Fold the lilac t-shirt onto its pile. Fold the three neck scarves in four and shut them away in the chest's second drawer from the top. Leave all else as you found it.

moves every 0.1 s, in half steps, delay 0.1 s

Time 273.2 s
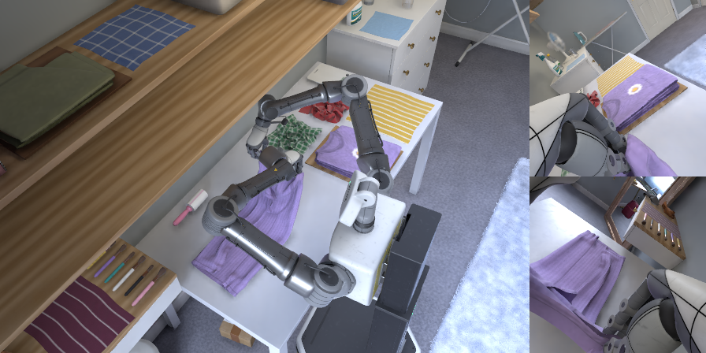C548 R470858597507599508436511424000t516535634i525551634m506551635r488551632e566790614 L506858571506599508442510420000t517456635i525443636m509444636r489448631e444795473

R462488448505500496500t505539481e449482481 L462490448504500495500t506456475
R464488449504500498500t505539481e450484479 L464490449504500495500t506456475
R465490450504500498500t505539481e449486478 L464492449504500495500t506456475
R465490450505500496500t505539481e447486477 L464492449504500495500t506456475
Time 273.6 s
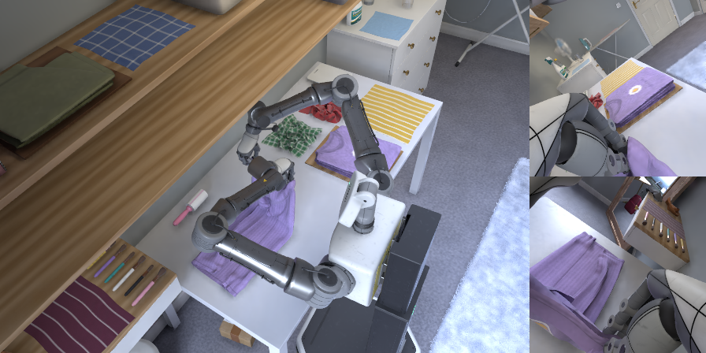C548 R461856586510599511436515424000t516535634i525551634m506551635r488551632e557785609 L497856560510599512442515420000t517456635i525443636m509444636r489448631e437796459

R464494449505500496500t505539481e446490476 L465494447504500495500t506456475
R464500449502500497500t505539481e445492473 L465498447504500495500t506456475
R464502449502500497500t505539481 L464504449505500496500t506456475
R465502447505498496500t505539481 L464504449505500496500t506456475
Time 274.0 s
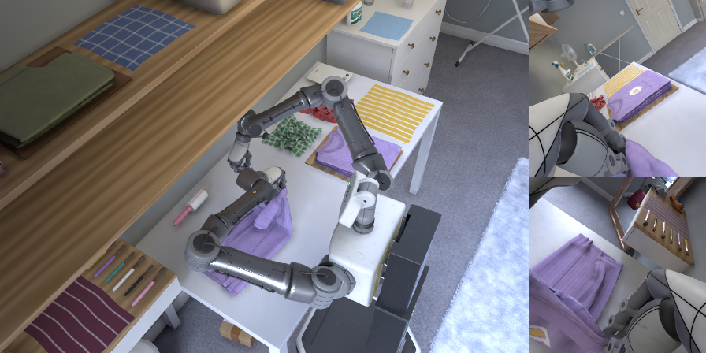C548 R453856576513598514437520425000t516535634i525551634m506551635r488551632e546782604 L489855549513598516443521421000t517456635i525443636m509444636r489448631e432800444

R465502447t505539481 L462504448505500494500t506456475
R464502449504500498500t505539481 L462504448505500494500t506456475
R465504450505500496500t505539481e445496463 L464504449504500495500t506456475e492528435
R467506451504500498500t505539481e447496461 L465508450504500495500t506456475e495528438
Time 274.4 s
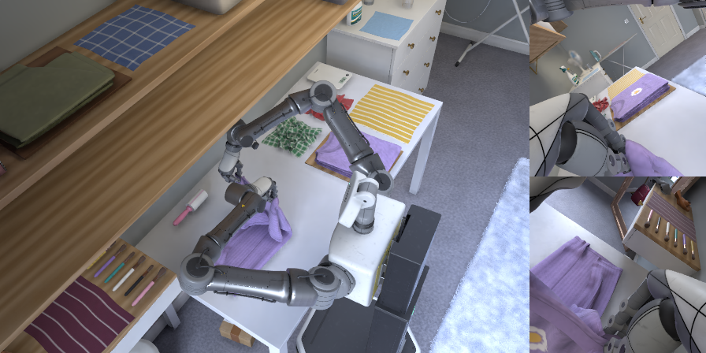C548 R445857565516597518438524425000t516535634i525551634m506551635r488551632e535781597 L480856538517596520444526422000t517456635i525443636m509444636r489448631e428806428

R468512453504500498500t505540481 L467514451505500494500t506456475e495538438
R469520455504500498500t505540481 L470520454505502494500t506456475e496546444
R470528457504502498500t505540481 L470528457505502496500t506456475e499544446
R469530458504502498500t505540480 L469532458505500496500t506456475e502544446
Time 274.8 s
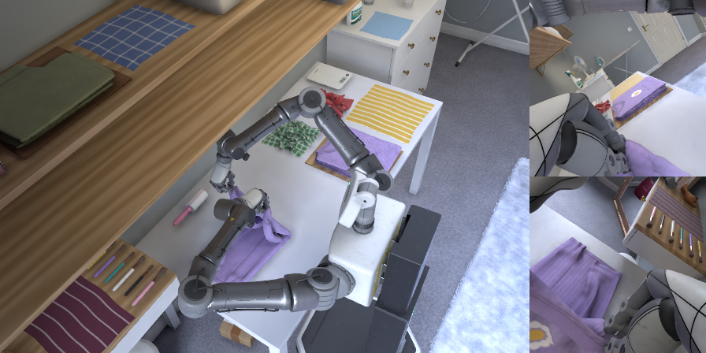C548 R438861555519596521438528426000t516535634i525551634m506551635r488551632e524781589 L473860528521595525445532423000t517456635i525443636m509444636r489448631e427813414

R472530458505500496500t505540480 L470532457505500494500t506456475e504546450
R472530458507500498500t505540480 L470532457505502494500t506456475
R472532458506500499500t505540480 L470530457505502494500t506456475
R472532458504500498500t505540480 L472530458504500495500t506456475
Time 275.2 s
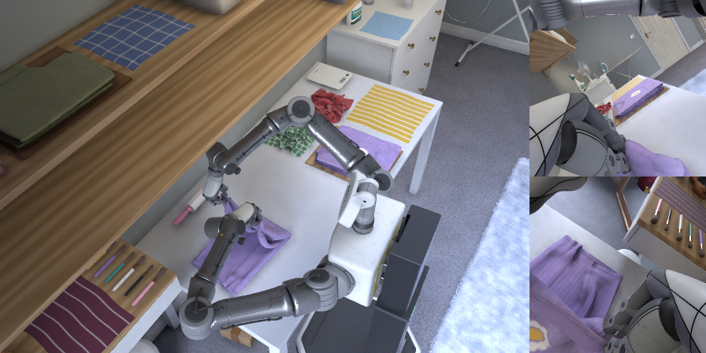C548 R431868546521594525439533428000t516535634i525551634m506551635r488551632e514783580 L466867518525592529446538425000t517456635i525443636m509444636r489448631e429823402

R471530460504500498500t505540480 L471532460505500496500t506456475
R472530461504500498500t505540480e456526453 L471532460506502495500t506456475
R473532459504502498500t505540480 L470532457505502494500t506456475
R473532459504502498500t505540480 L473534459504502495500t506456475e513532464
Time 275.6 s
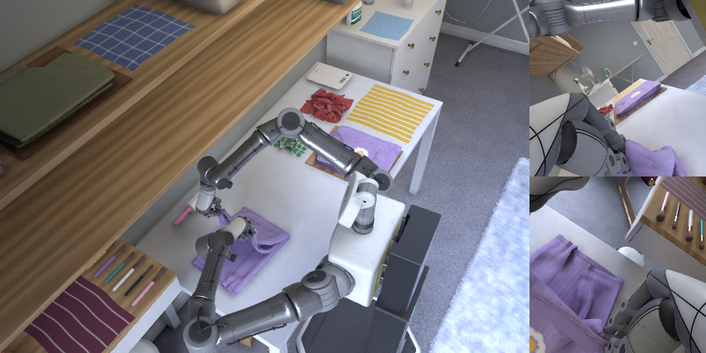C548 R424875536524593528439537429000t516535634i525551634m506551635r488551632e504788571 L458875509529590533447544428000t517456635i525443636m509443636r489448631e432832390

R477536464t505540480 L475538463505500496500t506456475e515530468
R479542468503502500500t505540480 L476542466505500496500t506456475e514534475
R477542467504502498500t505540480 L476544466502502497500t506456475
R476542466t505540480 L476544466502502497500t506456475
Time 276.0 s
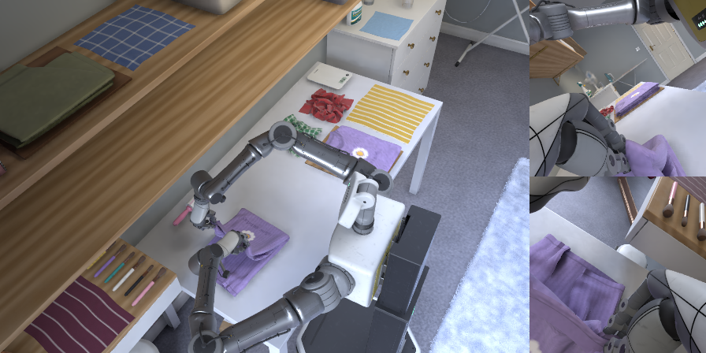C548 R418884528526592530439540431000t516535634i525550634m506551635r488551632e496795562 L452884501531587537448548430000t517456635i525443636m509443636r489448631e435839382

R477544467504502501500t505540480 L476544466504500495500t506456475
R477542467504502501500t505540480 L477542467505500496500t506456475
R477540467503502500500t505540480e468550447 L479542466504502498500t506456475
R479542468503500500500t505540480 L477544467502502497500t506456475
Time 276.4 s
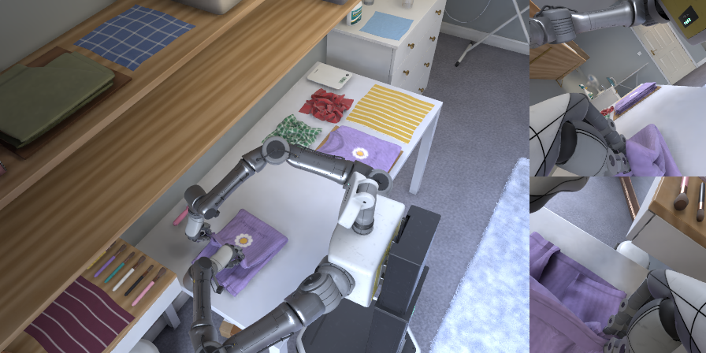C548 R412894521528591532439542433000t516535634i525550634m506551635r488551632e490805553 L447893493534585540449553432000t517456635i525443636m509443636r489448631e439846377

R482546471504500501500t505540480 L478546470502500497500t506456475
R484548475503500500500t505540480 L481548472502500497500t506456475e508530496
R486550476503500500500t505540480 L484550475502500497500t506456475e507528498
R488544480t505540480 L488546480504500498500t506456475e508534499
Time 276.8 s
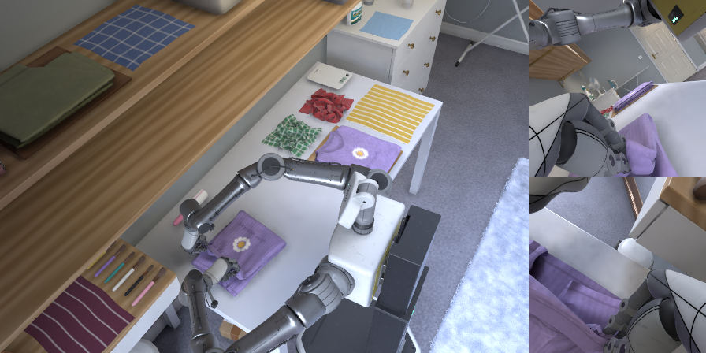C548 R408904515530589533439545435000t516535634i525550634m506551635r488551632e485815543 L441904486537583542450556434000t517456635i525443636m509443636r489448631e441852375

R491534485t505540480 L492536484t506456475e511540499
R496520492t505540480 L496522489t506456475e509536502
R501506496t505540480 Lt506456475
R503498500500500500500t505540480 Lt506456475
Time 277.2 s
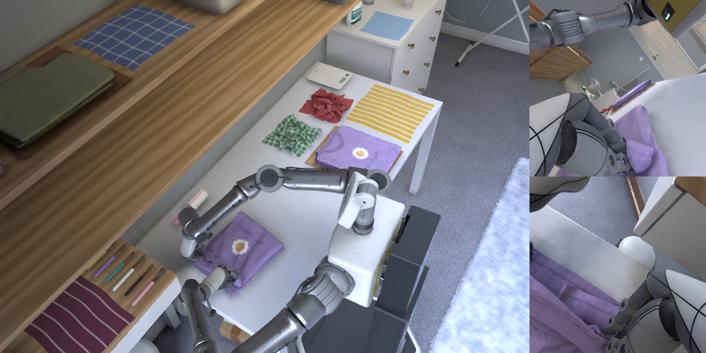C548 R405911511529589534439545435000t516535634i525550634m506551635r488551632e483825536 L439911483537582544451557435000t517456635i525443636m509443636r489448631e444860374

Rt505540480 Lt506456475
Rt505540480 Lt506456475
Rt505540480 Lt506456475
Rt505540480 Lt506456475
Rt505540480 Lt506456475
R506498502t505540480 L505498504t506456475
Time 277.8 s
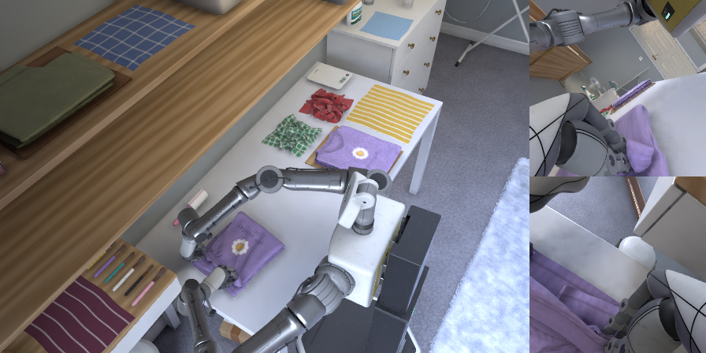C548 R405911511530589534439545435000t516535634i525550634m506551635r488551632e483825536 L439911483537582543450557434000t517456635i525443636m509443636r489448631e444860374

R508498503t505540480 Lt506456475
Rt505540480 Lt506456475
Rt505540480 Lt506456475
Rt505540480 Lt506456475
Rt505539482i493479489r500501500 Lt506457476m496514493
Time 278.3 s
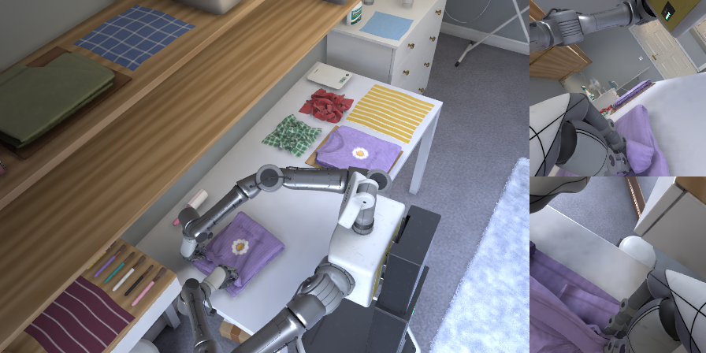C548 R406911512530589534439545435000t516535634i525550634m506551635r488551632e483824537 L440911484537582543450557435000t517456635i525443636m509443636r489448631e444860374

R503498500499500502500t503528489i497491495m500499497r500508501 L502498501499500502500t503471486i497513493m497505496r500493501
R503496500498500503500t499504498i500514501m500513500r500522502 L502496501498500503500t498501497i500492499m500487499r500484501
R504496501494500505500t497485501i502529502m500530501r500532501 L503496500494500505500t496525500i500478500m502477502r500475501
R503496502491500508500t496479501i499528500m499527500r501522499 L503496500491500508500t495529500i499479500m501475501r500475500
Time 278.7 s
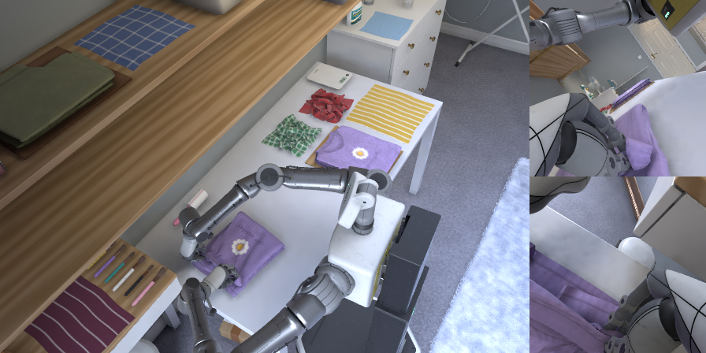C548 R405911511529590533438543434005t517538633i526559635m507560635r488566633e483824538 L440911484536583542450555434002t518455633i525437635m506437635r489437632e444859374

R503496502491500508500t497480501i498521499m500519500r500511498 L502496501490500510500i499482500m500484500r500484499
R504496501491500508500t499493500i498508499m500506500 L503496500490500510500t499508499i500493499m500494499
R504496501491500508500t500499500i500502500 L503496500491500508500t500501500
R504496501491500508500i500499500 L503496500491500508500
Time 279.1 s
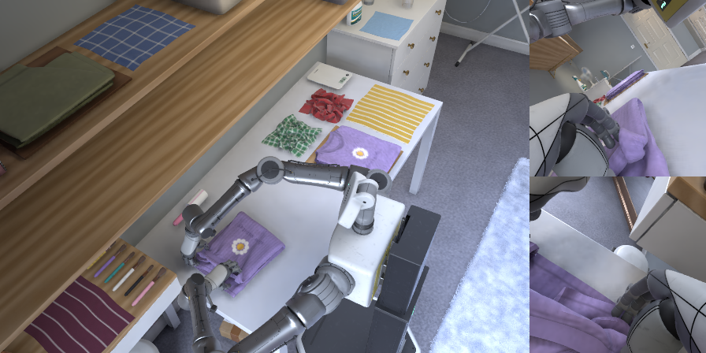C548 R405911511523594527436535432050t513517634i524584635m506584635r488583631e484821544 L439911483530588536446547430049t513482634i525417635m506417635r489416631e443855374

R503496500492500507500t500501500 L502494501490500510500
R503496500491500505500i500499500e506498512 L502496501490500510500
R503496500489500507500 L503496500491500508500
R504496501491500508500 L503496500491500508500
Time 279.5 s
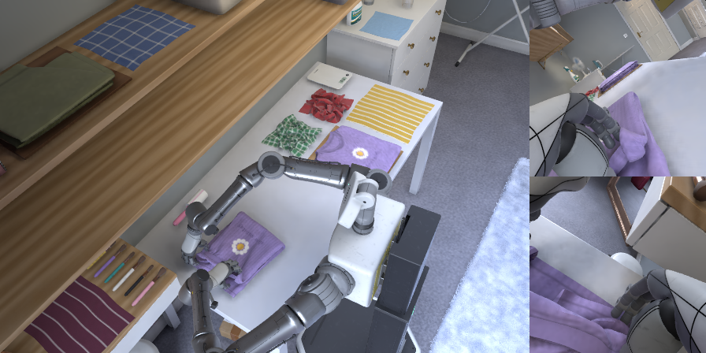C548 R405911511518596520434527430048t513518634i525583635m506583636r488584631e485819548 L439911483524593529443538427049t513482634i525417635m506417635r489416631e441851375

R504498501492500507500 L502496501491500508500
R503498500495500504500 L503496500494500505500
R503498500498500503500 L503498500
hold
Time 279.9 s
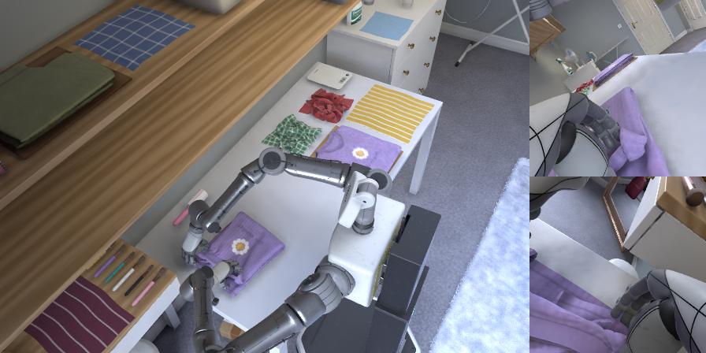C548 R405911511514598516433521428048t513518634i525583635m506583636r488584631e487817552 L439911483520595524442531425049t513482634i525417635m506417635r489416631e441848375

hold
hold
R508482506491500508500 L505482506490500510500
R511466509483500515500 L509466512481500518500
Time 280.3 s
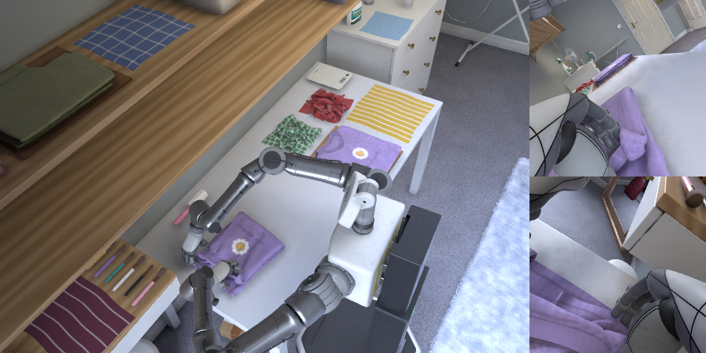C548 R405910511513598515433520428048t513518634i525583635m506583636r488584631e487817552 L439910483520595523442530425049t513482634i525417635m506417635r489416631e441849375

R516460512479500517500 L511458516477500520500e480452525
R515464509479500517500 L509462512478498518500e482454527
R509476505487500510500 L505476506489498511500e491476515
L502490501498500503500
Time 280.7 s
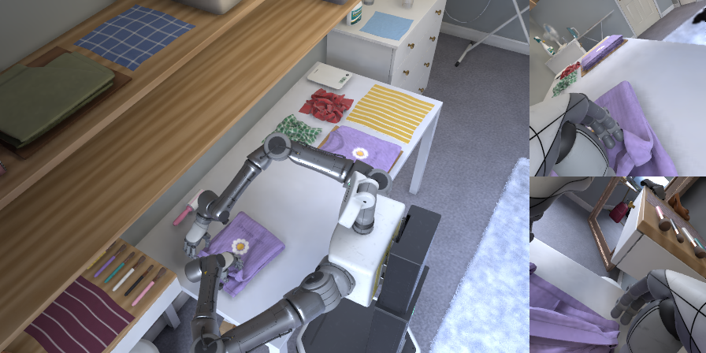C548 R407903512500600501432501427048t513518634i525583635m506583636r488584631e492811564 L440903485506600507439510421049t513482634i525417635m506417635r489416631e437839379

R501498498 L501498498
hold
hold
hold
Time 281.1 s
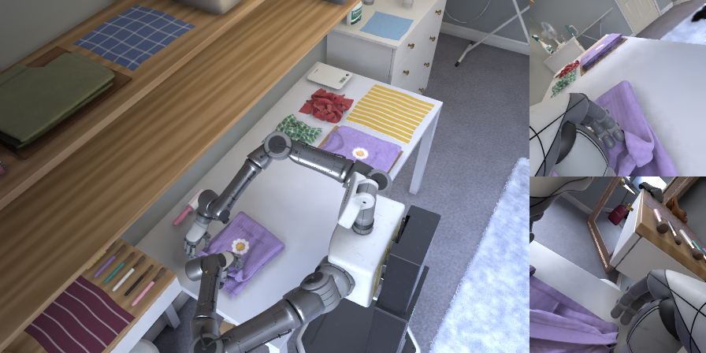C548 R406903512500600500432501427048t513518634i525583635m506583636r488584631e492811565 L440902485506600507439509421049t513482634i525417635m506417635r489416631e437838380

hold
L503500502
hold
hold
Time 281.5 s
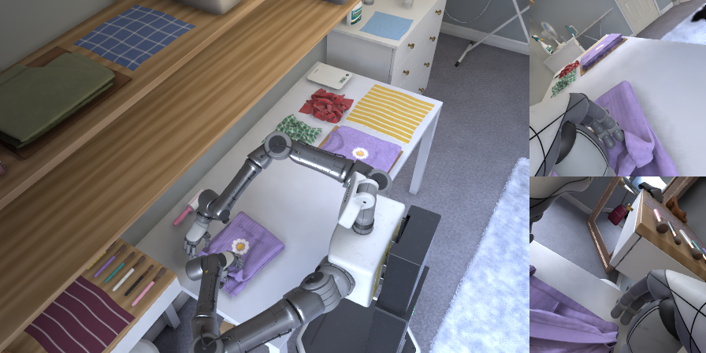C548 R407903512500600500432501427048t513518634i525583635m506583636r488584631e493811565 L440903485506600507439509421049t513482634i525417635m506417635r489416631e437838380

L503498500
hold
R506498502498500503500 L506496502496500502500
R511498506492500507500 L514496508492502507500
R519500512487500510500 L525496514486502512500
R527502518483500515500 L532494517479502517500
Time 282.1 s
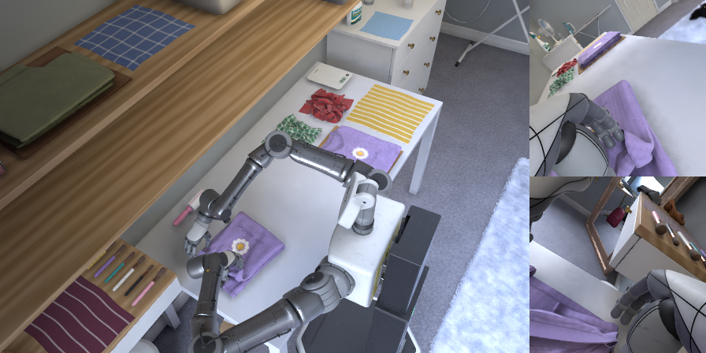C548 R407903513497600497432495427048t513518634i525583635m506583636r488584631e495810569 L441903486503600503438504421049t513482634i525417635m506417635r489416631e435837383

R525506514485500513500 L537492521477502520500
R517514508489500507500 L537492521478502521500
R507522501495500504500 L528502516483502515500
R501522496 L515518509491500508500
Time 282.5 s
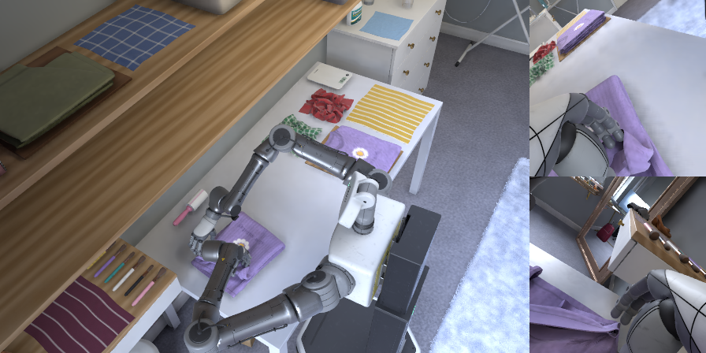C548 R411904515489599488433484428048t513518634i525583635m506583636r488584631e497811575 L447902489490599488438484423049t513482634i525417635m506417635r489416631e431836391

R496516489 L506526499
R488506483 L499526494
R486500479 L491518488
R484498478e486516479 L485506481
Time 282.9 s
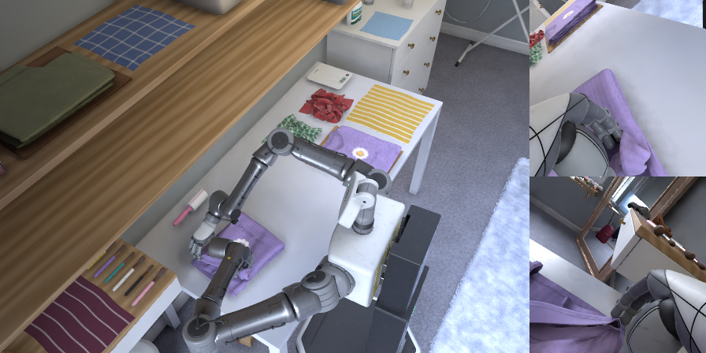C548 R408908512489599487433483428048t513518634i525583635m506583636r488584631e495815572 L448907489486598484439479424049t513482634i525417635m506417635r489416631e431839393

R484498478 L481500475
R484498478 L479498471
R483500479 L478498473
R483500479 L480498474
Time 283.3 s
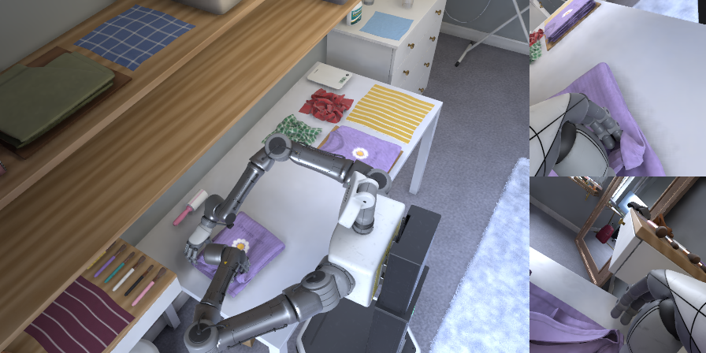C548 R404908507489599487433483428048t513518634i525583635m506583636r488584631e492818568 L443908483486598485439480424049t513482634i525417635m506417635r489416631e433837387

R486500479 L480498474
R486500479 L480498474
R484502478 L480500474
R483502479 L480502474
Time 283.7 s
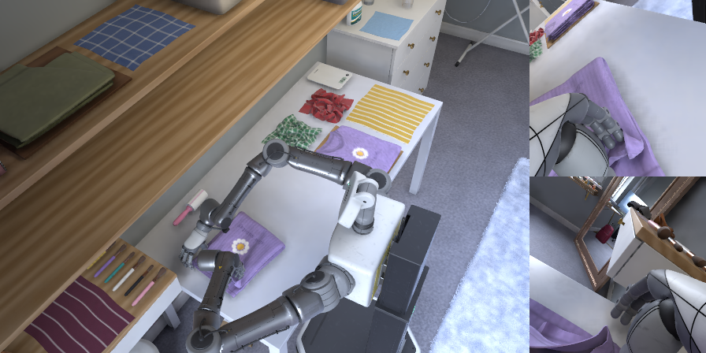C548 R401909503489599487433483428048t513518634i525583635m506583636r488584631e490821564 L439908478486598485439480424049t513482634i525416635m506417635r489416631e435835384

R484504478 L478502473i500501501
R486502479 L480502474
R488498480 L480502474
R491492488 L481502472
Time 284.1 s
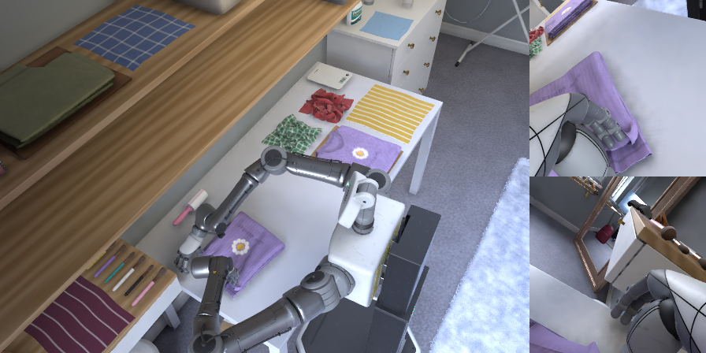C548 R396910498489599487433483428048t513518634i525583635m506583636r488584631e488826560 L434909472486598485439480424049t513482634i525417636m506417635r489416631e437834379

R498484493e496512495 L483498477e506488489
R504474498e501484496 L487488485
R508470503 L493478492
R508466503 L498468496
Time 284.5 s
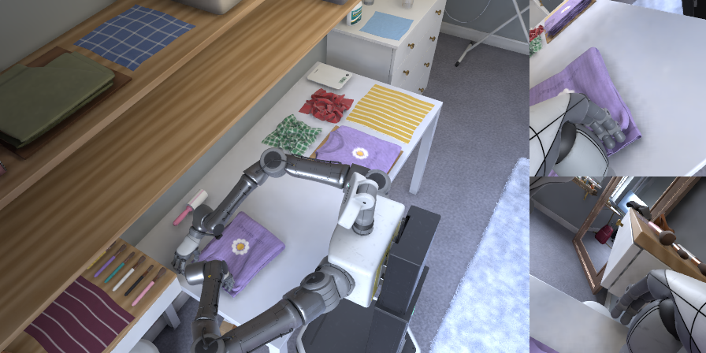C548 R395908496489599487433483428048t513518634i525583635m506583636r488584631e488825558 L429908467486598485439480424049t513482634i525417636m506417635r489416631e439831376

R509470505 L500464500
R508468503 L500462503
R508472503 L503468502
R508478503 L502474501
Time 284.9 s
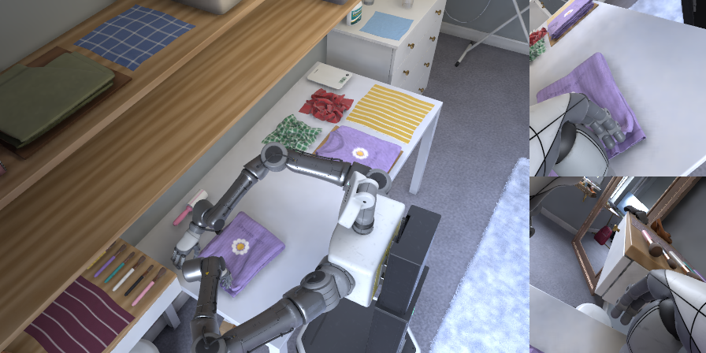C548 R396901497489598487433483428048t513518634i525583635m506583636r488584631e489819560 L429901467486598485439479424049t513482634i525417636m506417635r489416631e440827375

R507486501 L503484500
L502492501
R502496501
hold
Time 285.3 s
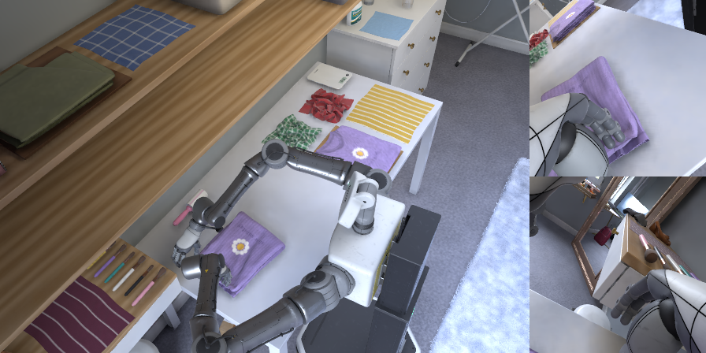C548 R397898497489599487433483428048t513518634i525583635m506583636r488584631e489817560 L429897467486598485439479424049t513482634i525417636m506417635r489416631e440826375

hold
L503498500
hold
L501498498
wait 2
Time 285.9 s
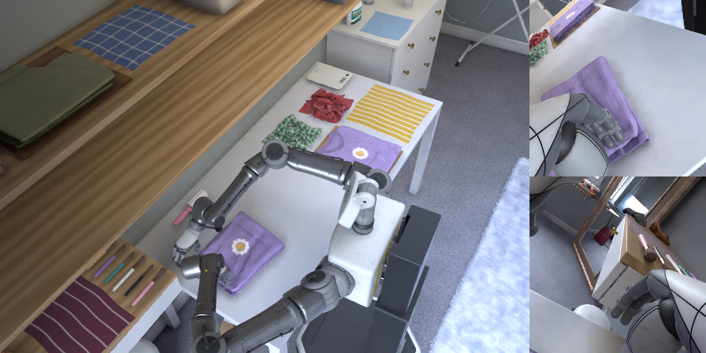C548 R396898498489599487433483428048t513518634i525583635m506583636r488584631e489817561 L428898467486598484439479424049t513482634i525417636m506417635r489416631e440826375

hold
R513494513501500498500t500497500i500504500m500503500r500504500
R526490528505500496500t499495500i500506500m500505500r500505500
R538486545508500493500e516466522
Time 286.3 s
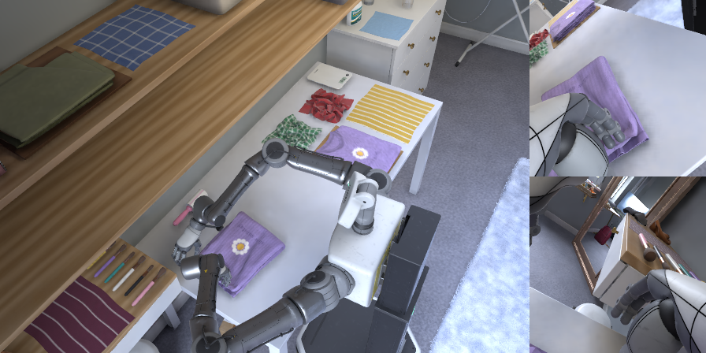C548 R398898500490599488433484428052t513517634i525585635m506585636r488586631e490816561 L428898467486598485439479424049t513482634i525417636m506417635r489416631e440826375

R548484555510500490500i500502500e521462529
R550480559511500489500
R551480562513500490500
R552486560510500490500
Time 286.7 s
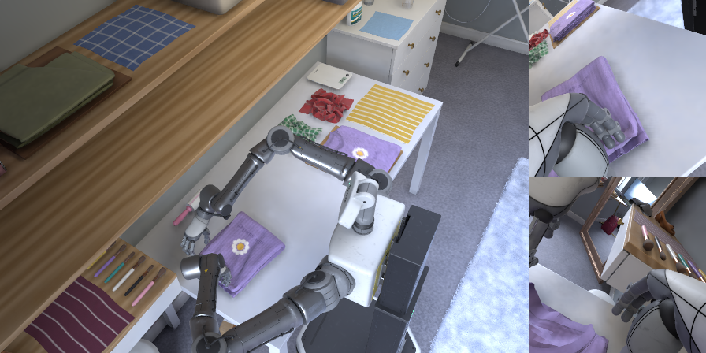C548 R408894512496600496432494427058t512513634i525588635m506588636r488588631e495806568 L428898467486598485439479424049t513482634i525417636m506417635r489416631e440826375

R553492562506500492500e529480540
R555498563
R555500563
R555502563501498498500
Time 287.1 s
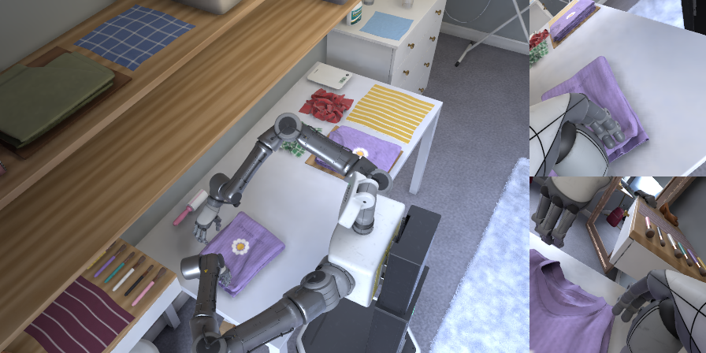C548 R419893526499600499432499427058t512513634i525588635m506588636r488588631e503799577 L428898467486598485439479424049t513482634i525417636m506417635r489416631e440826375

R554504564e540496549
R553504562e542498547
R553502562
R557504564
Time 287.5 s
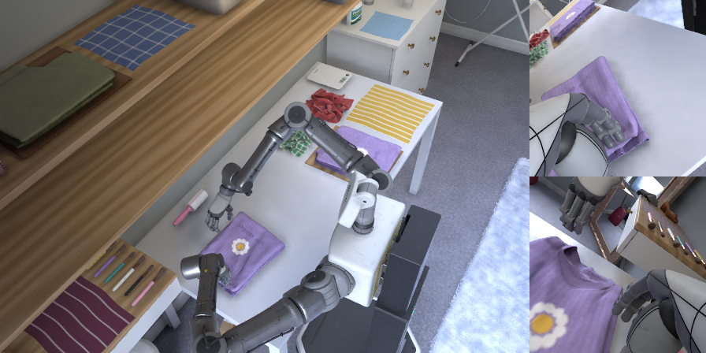C548 R430894540499600500432500427058t512513634i525588635m506588636r488588631e513796588 L428898467486598485439479424049t513482634i525417636m506417635r489416631e440826375

R553504562
R543504549e539508535
R531502535e526506522
R517498518e515506514
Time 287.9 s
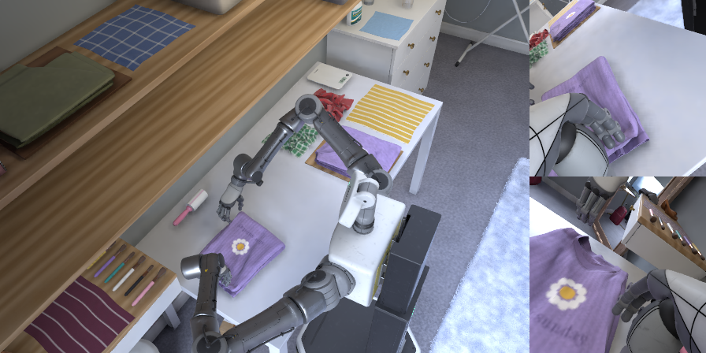C548 R440895552500600500432500427058t512513634i525588635m506588636r488588631e524797599 L428897467486598484439479424049t513482634i525417636m506417635r489416631e440826375

Re501508506
hold
hold
hold
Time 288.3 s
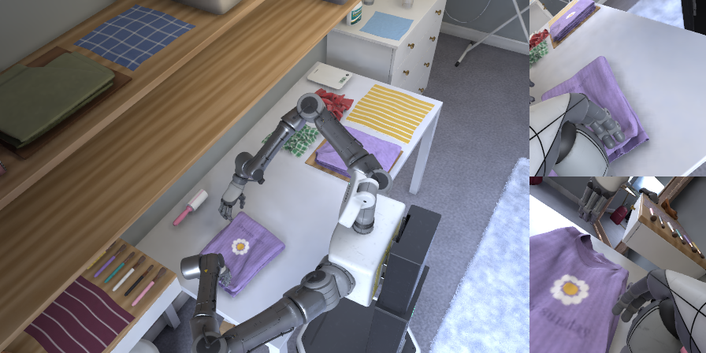C548 R441895553500600500432500427058t512513634i525588635m506588636r488588631e526797600 L428898467486598484439479424049t513482634i525417636m506417635r489416631e440826375

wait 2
R502498501500502500500 B499499501
B499498502
R502498504 B498498504
R501498508500502500500 B497497505
